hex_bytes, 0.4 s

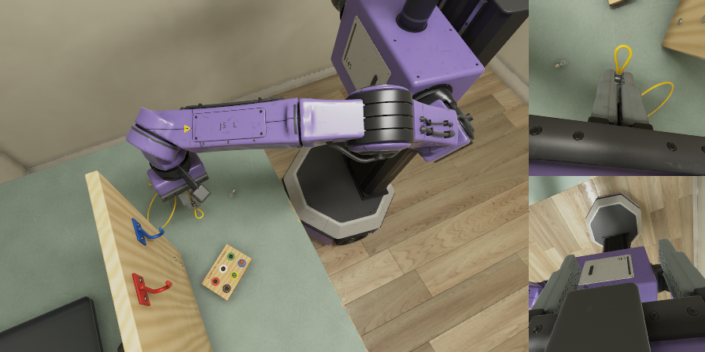R 25 289 610, 0 100 0, -27 0 96, 94. L -142 625 246, 9 98 -15, -85 0 -52, 8. Base. Camera 756, 2 90 44, 100 -2 0

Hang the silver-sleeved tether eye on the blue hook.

8008008008008008000009117E35846969D5C75FFF800800800
